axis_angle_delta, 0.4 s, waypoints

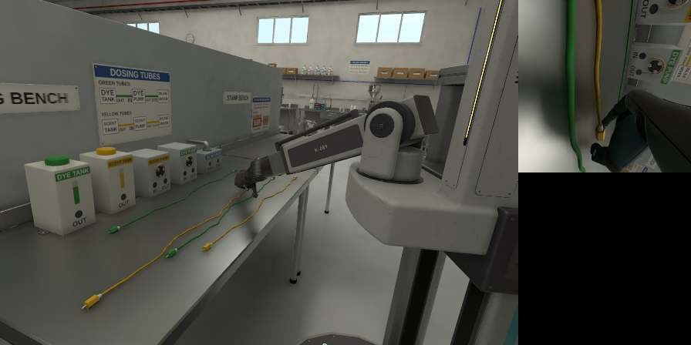R 474 -486 13, -24 -78 -58, 97 -25 -5, 15, tips 15 24 122, 15 71 123, 7 36 87, -9 31 79, -19 32 71. Base. Camera 319 750 443, 8 -96 -27, -99 -10 6

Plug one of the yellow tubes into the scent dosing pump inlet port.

position: 0.0 0.0 -0.2; rotation: 0.90 -0.39 -0.18 0.1; gripper: 0.9; thumb: 0.0 0.5 0.0; index: 0.0 -0.3 0.0; middle: 0.0 0.1 0.0; ring: 0.0 0.0 -0.1; little: 0.0 0.0 0.0
base: 0.0 0.0 0.0
